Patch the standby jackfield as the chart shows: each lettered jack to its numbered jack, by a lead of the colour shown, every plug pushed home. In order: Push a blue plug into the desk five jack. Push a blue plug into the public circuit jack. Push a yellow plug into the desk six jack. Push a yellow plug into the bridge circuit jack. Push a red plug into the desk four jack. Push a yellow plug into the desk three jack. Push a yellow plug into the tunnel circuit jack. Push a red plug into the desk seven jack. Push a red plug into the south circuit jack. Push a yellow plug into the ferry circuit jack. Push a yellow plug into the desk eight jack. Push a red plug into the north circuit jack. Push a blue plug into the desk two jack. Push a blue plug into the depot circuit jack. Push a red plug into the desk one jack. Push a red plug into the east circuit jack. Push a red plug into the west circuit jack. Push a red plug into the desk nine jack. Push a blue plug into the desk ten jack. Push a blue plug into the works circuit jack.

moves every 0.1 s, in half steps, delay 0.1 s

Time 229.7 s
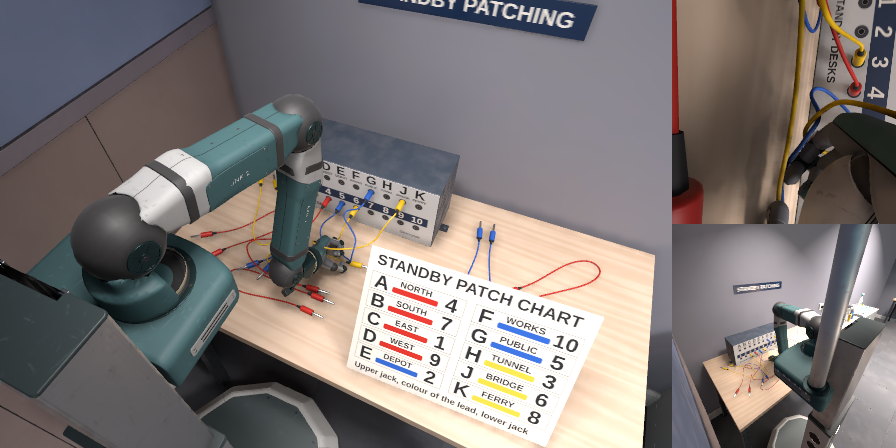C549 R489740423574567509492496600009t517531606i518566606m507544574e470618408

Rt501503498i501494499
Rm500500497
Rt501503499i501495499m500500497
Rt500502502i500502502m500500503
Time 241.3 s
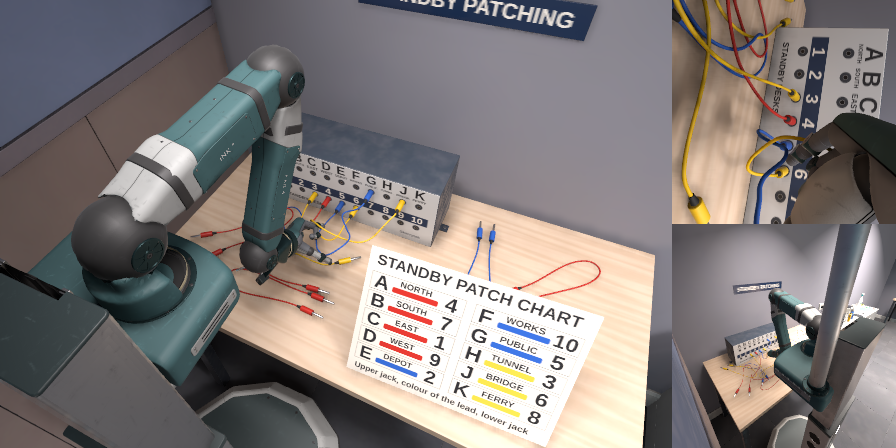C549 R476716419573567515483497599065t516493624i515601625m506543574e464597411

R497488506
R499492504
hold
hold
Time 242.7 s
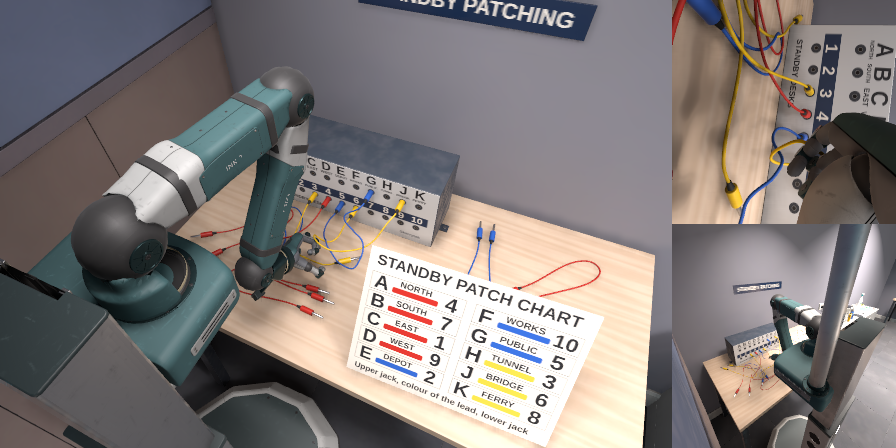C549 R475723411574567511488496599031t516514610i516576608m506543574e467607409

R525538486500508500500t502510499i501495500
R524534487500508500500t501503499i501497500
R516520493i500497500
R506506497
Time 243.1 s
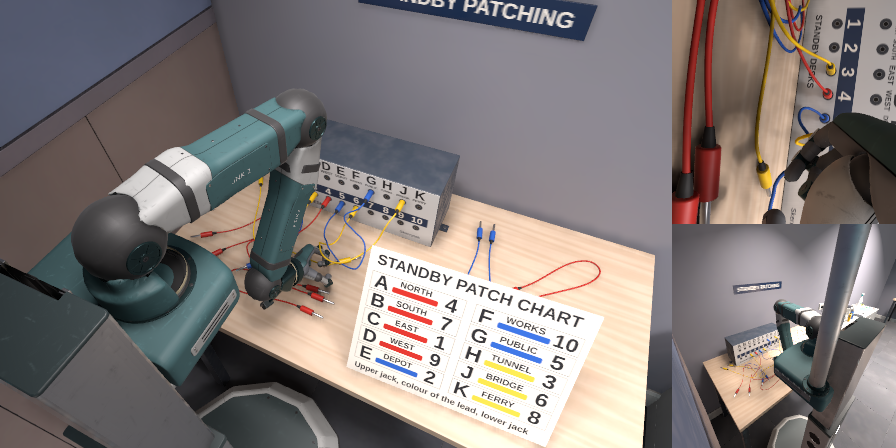C549 R481731408574567506495496600017t517525607i517569608m506543574e472615406

Rt500502500
Rt500501500i501497499
Rt500503500i500499500
Ri500497499
R499500501t501504500i500498500
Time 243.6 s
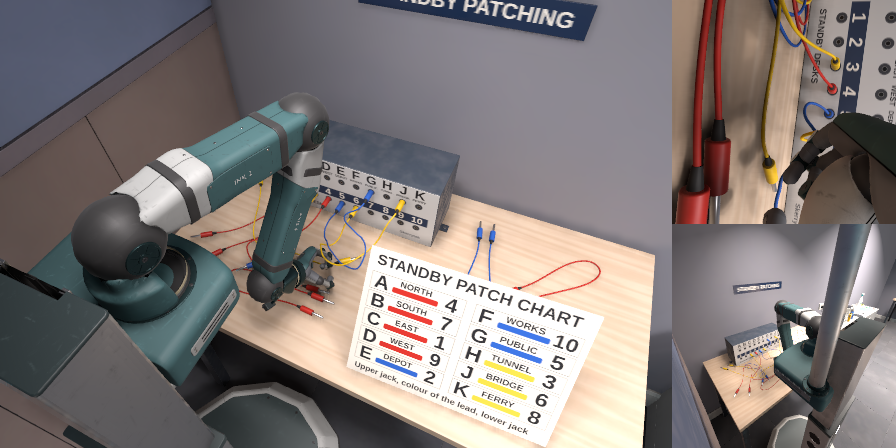C549 R482732407574567506496496600015t517525606i518566607m506543574e473616405

R493504516499498504500t500501500
R485508533499494510500t500503500
R478512545499492513500t500501500i500498500
R475516548499492513500t500502500i500500501
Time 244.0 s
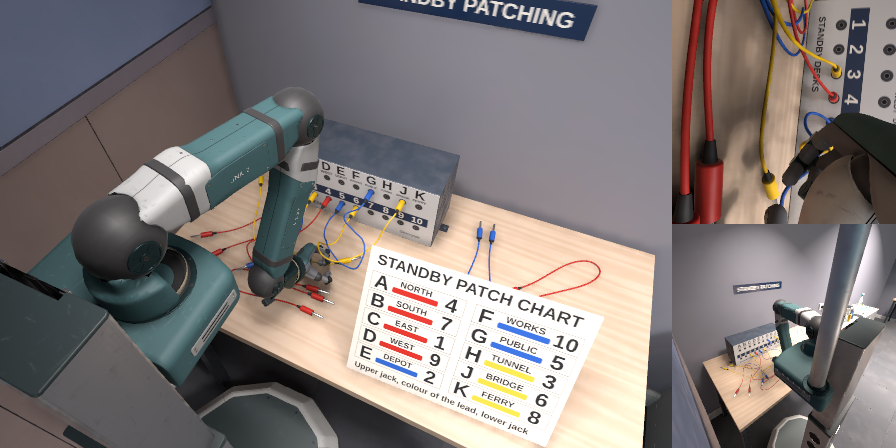C549 R479733412571570507493497600011t517528606i518565607m506543574e470614407

R480522534499496510500t500502499i500498499
R490526518500498506500t500501500i500501500
R496528507
R497526503t500499501
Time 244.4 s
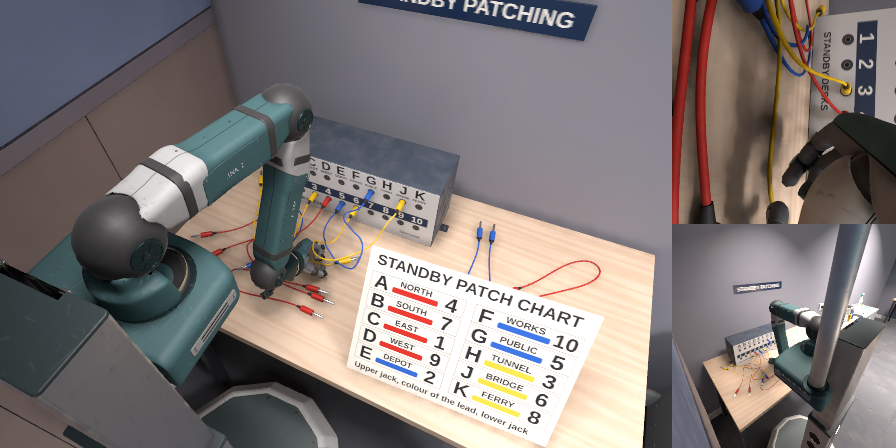C549 R476739418567574509490497599009t517530606i518564607m506543574e466615411

R497516500
hold
hold
Rt502499501i500500501
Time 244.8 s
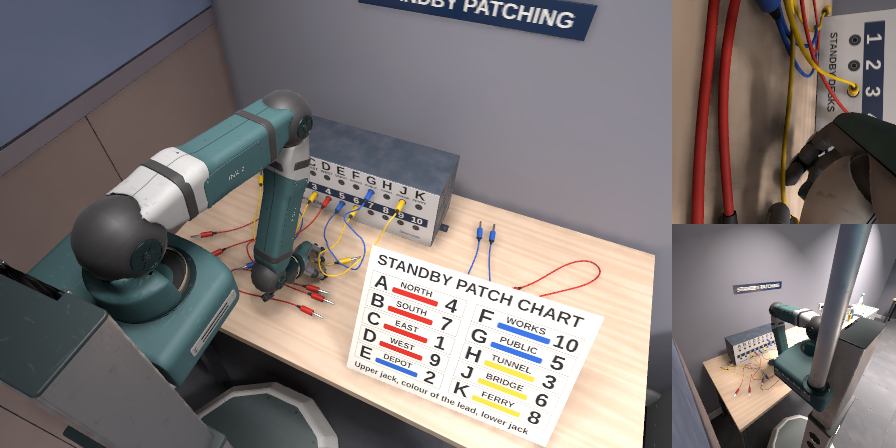C549 R476741418567574510490496599009t516530606i518565607m506543574e465618411

hold
Rt502504501i501495501
hold
hold
Rt501503500i500494500
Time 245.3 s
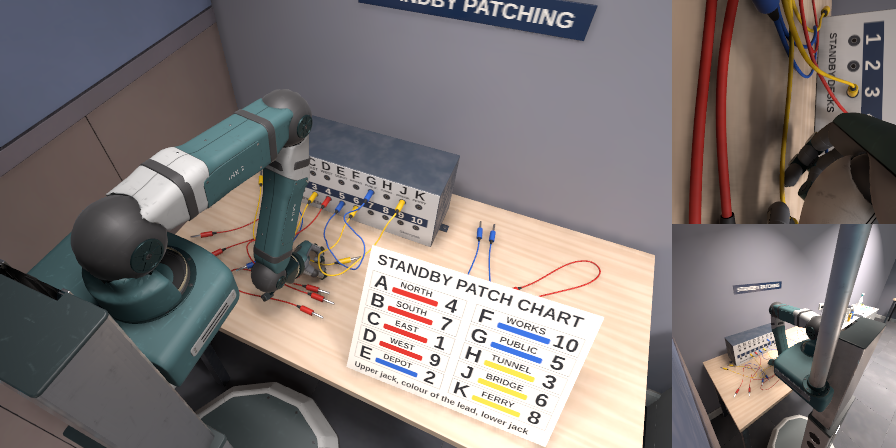C549 R476741419567574510490496599007t517532606i518563608m506543574e465618411

hold
Rt501498500i501494500
Rt501496500i501494500
hold
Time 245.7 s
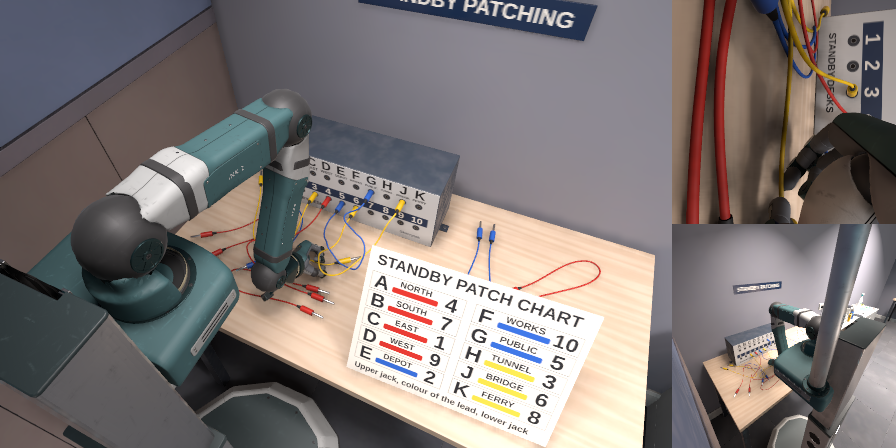C549 R476741419567574510490496599003t517534606i518559608m506543574e465618411

Ri500494499
Ri501494500
hold
Ri501495500
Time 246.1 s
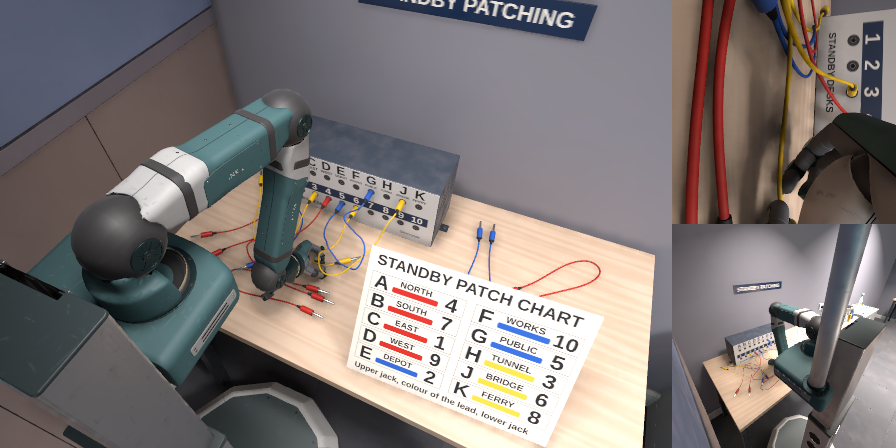C549 R476741419567574510490496599003t518531606i519555608m506543574e465617411

Ri501495499
hold
Ri500495499
hold
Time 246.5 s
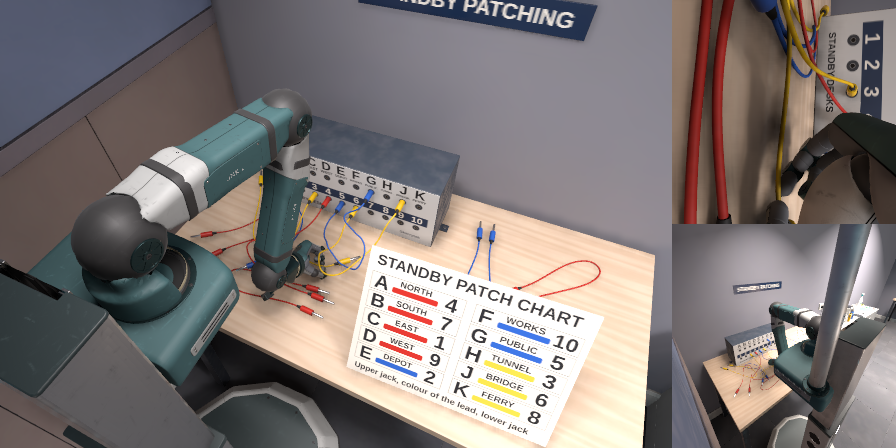C549 R476741419567574510490496599002t518531606i520552607m506543574e465617411

Ri500496500
Ri500500501
Rt500502500i500499500m500500499
Rt501505498i501497498m500500497
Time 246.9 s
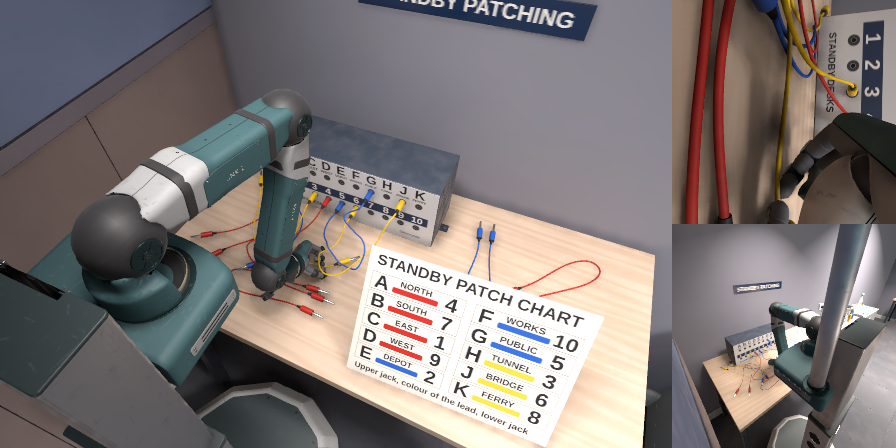C549 R476741419567574510490496599001t517531606i519550607m506543574e465617411

Rt501506498i501495498
Rm500500497
Rt500503499m500500497
Rt501504499i501495498m500500497
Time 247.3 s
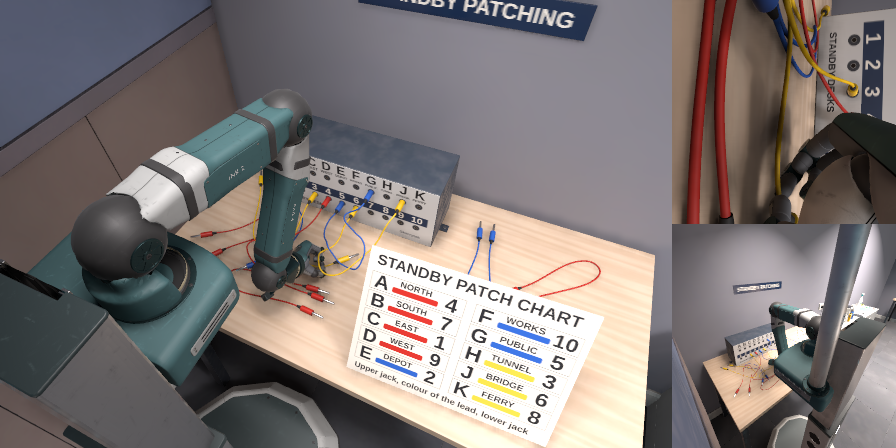C549 R476741419567574510490496599000t518535605i520550606m506543571e465617411

Ri501494498m500500497
Rm500500497
Rt500505498m500500497
Ri498495497m500500497
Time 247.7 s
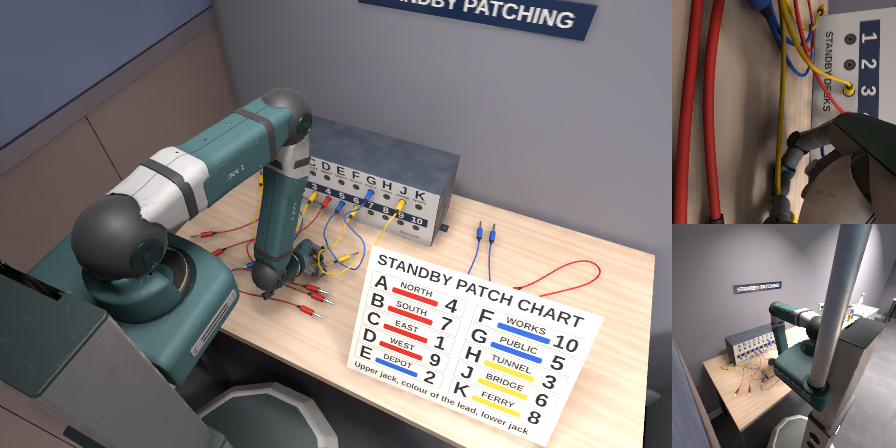C549 R476740419566574510490495599000t518535606i523548607m506544567e465617411

Rm500500497
R499510493t501507497i499495496m500501498
R503504497i500494496m500501498
R504498499i500493496
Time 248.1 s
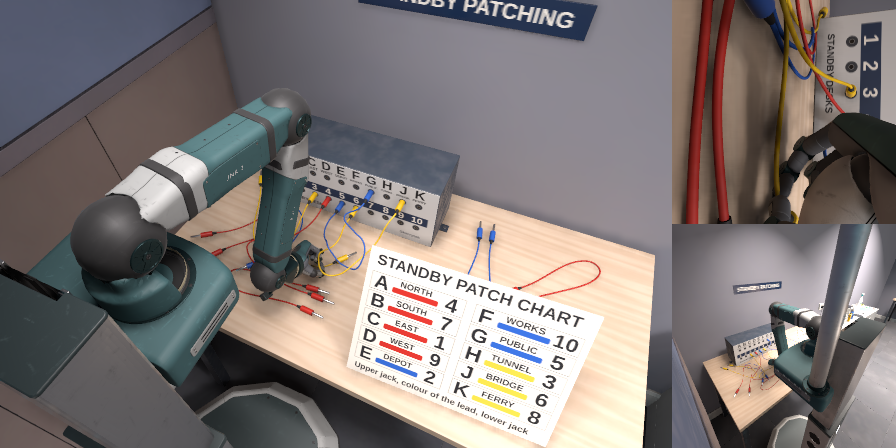C549 R475740418566575510490496599000t517535606i520549607m506544564e465617411

R504494499m500501499
R491494497500498500500
R476496496500494500500t501504498i501495497
R462498496500492500500i501496497m500500501
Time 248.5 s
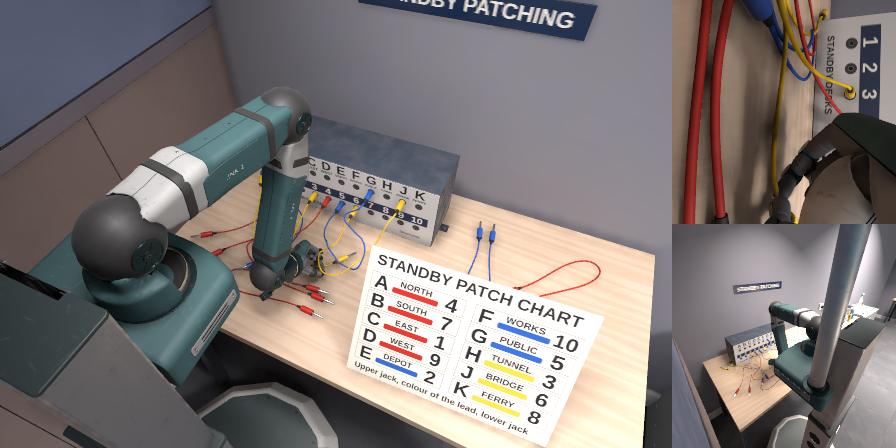C549 R474740418566574510489496599000t517535606i520549607m506545562e465617412

R456500496500490500500m500499502
R456500496500488500500
R458502495500488500500
R467500496500492500500m500500501
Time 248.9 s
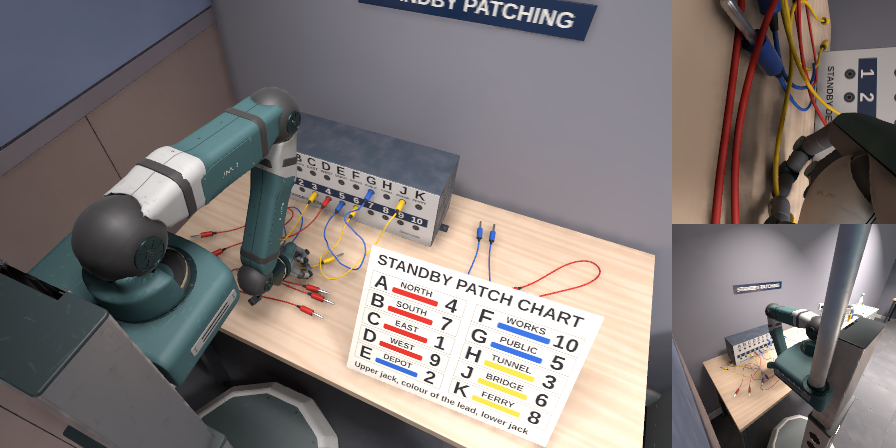C549 R465739417565574515481497598000t518535606i521549607m506544564e459618415

R484500499500496500500
hold
hold
hold
